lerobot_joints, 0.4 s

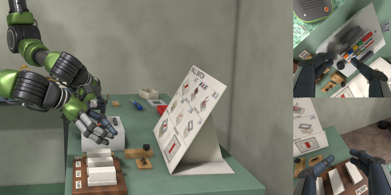R joints 12 -5 90 62 -59 35, 600 -220 143, 82 0 -57, 0 -100 0, 37, tips 0 -28 145, 12 27 146, -12 26 146. L joints -41 12 74 126 102 104, 476 42 99, 11 25 -96, 38 88 28, 41, tips 0 30 145, 12 -29 146, -12 -29 147. Torso joints 823. Base. Camera 887 -1170 468, -19 96 -22, 98 20 2
{"right_j1.pos": 11.7, "right_j2.pos": -5.0, "right_j3.pos": 90.1, "right_j4.pos": 62.5, "right_j5.pos": -58.6, "right_j6.pos": 34.7, "right_grip.pos": 29, "right_thumb_x.pos": 0.0, "right_thumb_y.pos": -27.6, "right_thumb_z.pos": 145.4, "right_index_x.pos": 11.5, "right_index_y.pos": 26.8, "right_index_z.pos": 146.4, "right_middle_x.pos": -11.5, "right_middle_y.pos": 26.4, "right_middle_z.pos": 146.2, "left_j1.pos": -41.0, "left_j2.pos": 11.9, "left_j3.pos": 74.1, "left_j4.pos": 125.9, "left_j5.pos": 102.0, "left_j6.pos": 103.6, "left_grip.pos": 33, "left_thumb_x.pos": 0.0, "left_thumb_y.pos": 29.7, "left_thumb_z.pos": 145.0, "left_index_x.pos": 11.5, "left_index_y.pos": -28.7, "left_index_z.pos": 146.3, "left_middle_x.pos": -11.5, "left_middle_y.pos": -28.6, "left_middle_z.pos": 146.6, "t1.pos": 823.4, "forward.pos": 0.0, "left.pos": 0.0, "turn_left.pos": 0.0}

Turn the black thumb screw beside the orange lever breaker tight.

{"right_j1.pos": 11.7, "right_j2.pos": -5.0, "right_j3.pos": 90.1, "right_j4.pos": 62.4, "right_j5.pos": -58.6, "right_j6.pos": 34.8, "right_grip.pos": 30, "right_thumb_x.pos": 0.0, "right_thumb_y.pos": -27.9, "right_thumb_z.pos": 145.5, "right_index_x.pos": 11.5, "right_index_y.pos": 26.7, "right_index_z.pos": 146.1, "right_middle_x.pos": -11.5, "right_middle_y.pos": 26.7, "right_middle_z.pos": 146.3, "left_j1.pos": -36.1, "left_j2.pos": 14.1, "left_j3.pos": 73.3, "left_j4.pos": 134.6, "left_j5.pos": 103.0, "left_j6.pos": 106.8, "left_grip.pos": 24, "left_thumb_x.pos": 0.0, "left_thumb_y.pos": 23.5, "left_thumb_z.pos": 145.0, "left_index_x.pos": 11.5, "left_index_y.pos": -22.2, "left_index_z.pos": 146.3, "left_middle_x.pos": -11.5, "left_middle_y.pos": -23.6, "left_middle_z.pos": 146.6, "t1.pos": 823.4, "forward.pos": 0.0, "left.pos": 0.0, "turn_left.pos": 0.0}
